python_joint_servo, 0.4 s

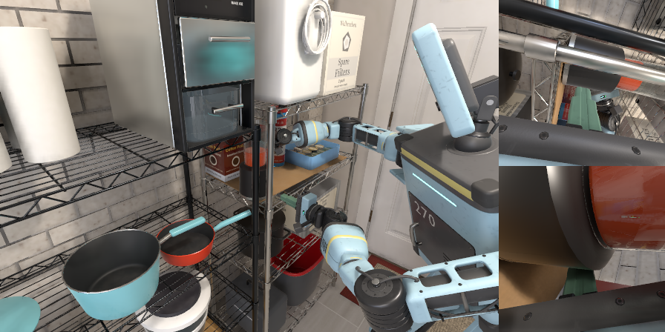R joints 107 77 -90 91 -63 29 -122, 616 -436 195, 77 43 -48, 42 24 88, 0. L joints 85 -3 -95 90 -30 -44 6, 477 -266 150, 63 -78 2, 0 2 100, 0. Torso joints 453. Camera 635 602 663, -3 -91 -41, -100 4 0
right.servo_j([1.869, 1.345, -1.566, 1.590, -1.100, 0.508, -2.136])
right.gripper.move(0.000)
left.servo_j([1.490, -0.057, -1.655, 1.569, -0.523, -0.772, 0.100])
left.gripper.move(0.000)
torso.move(0.453)

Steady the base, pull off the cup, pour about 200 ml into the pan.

right.servo_j([1.875, 1.358, -1.572, 1.625, -1.130, 0.498, -2.099])
left.servo_j([1.490, -0.055, -1.655, 1.572, -0.523, -0.773, 0.099])
